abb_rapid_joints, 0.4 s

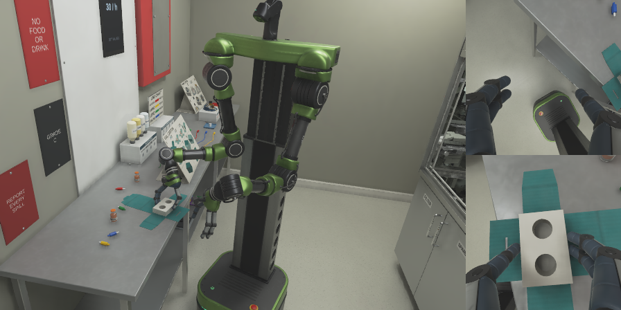R joints 46 -22 112 45 -105 33, 347 -313 881, 49 4 -87, 10 -99 1, 72, tips 0 -44 145, 12 45 147, -12 45 147. L joints -14 12 98 50 -103 79, 528 -6 998, 23 -26 -94, -56 -82 9, 102, tips 0 60 146, 12 -59 147, -12 -59 147. Torso joints 735. Base. Camera 1428 548 1780, -82 -40 -41, -47 88 7
T_ROB_R: MoveAbsJ [46.2,-22.1,112.0,45.5,-105.5,33.3], vmax, fine, tool0;
T_ROB_R: g_MoveTo 72.2;
T_ROB_R: Set_thumb [0.0,-44.0,145.3];
T_ROB_R: Set_index [11.5,45.2,146.9];
T_ROB_R: Set_middle [-11.5,45.3,146.6];
T_ROB_L: MoveAbsJ [-14.3,11.9,98.4,50.4,-103.2,78.8], vmax, fine, tool0;
T_ROB_L: g_MoveTo 102.0;
T_ROB_L: Set_thumb [0.0,60.3,145.9];
T_ROB_L: Set_index [11.5,-58.9,146.9];
T_ROB_L: Set_middle [-11.5,-58.9,146.9];
Set_torso [735.2];
Set_base [0.0,0.0,0.0];

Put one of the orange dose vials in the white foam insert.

T_ROB_R: MoveAbsJ [37.8,-21.0,120.3,48.3,-106.1,46.8], vmax, fine, tool0;
T_ROB_R: g_MoveTo 82.1;
T_ROB_R: Set_thumb [0.0,-50.6,145.2];
T_ROB_R: Set_index [11.5,49.5,146.9];
T_ROB_R: Set_middle [-11.5,49.1,146.6];
T_ROB_L: MoveAbsJ [-12.0,12.3,98.6,51.2,-106.2,77.2], vmax, fine, tool0;
T_ROB_L: g_MoveTo 69.2;
T_ROB_L: Set_thumb [0.0,42.4,141.8];
T_ROB_L: Set_index [11.5,-41.1,141.9];
T_ROB_L: Set_middle [-11.5,-41.1,141.9];
